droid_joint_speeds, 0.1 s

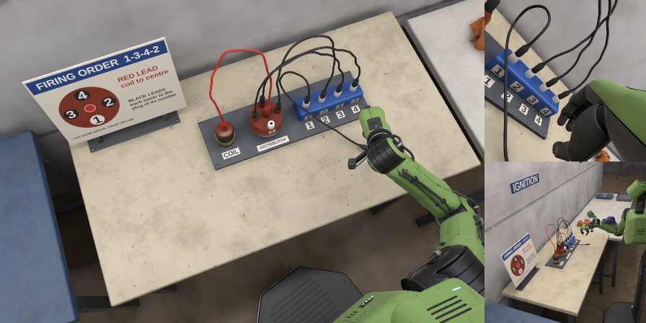R joints 3 40 130 -98 30, 448 -389 145, 3 -39 -92, 90 -39 19, 23, tips 15 27 124, 24 66 125, 6 66 125, -10 40 66. Torso joints 789. Base. Camera 280 177 1242, 26 -18 -95, -59 -81 0

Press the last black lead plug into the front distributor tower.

[0.00, 0.04, 0.01, -0.25, 0.47, 0.75, 0.000, 0.000, 0.000, 0.000, 0.000, 0.000, 0.000, 0.000, 0.000, 0.000, 0.000, 0.000, 0.000, 0.000, 0.000, 0.00]
